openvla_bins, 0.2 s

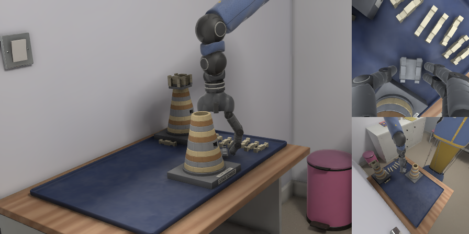R 129 93 1412, 7 96 27, 100 -5 -8, 67, tips 0 -45 176, 15 44 178, -15 44 178. Base. Camera 515, -7 -96 -27

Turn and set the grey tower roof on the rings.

128 132 129 128 128 128 98 128 132 128 128 124 128 128 124 128 128 128 128
